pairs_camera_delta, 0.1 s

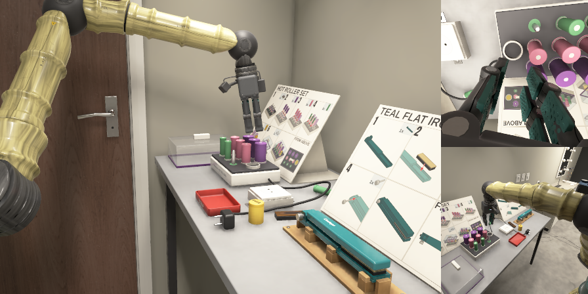R 99 -66 1186, 16 96 22, 7 -24 97, 29. Camera 1240, 1 -97 -23

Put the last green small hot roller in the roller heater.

position x=+30 y=+17 z=-26 rotation rx=-0.3 ry=+8.9 rz=+1.7
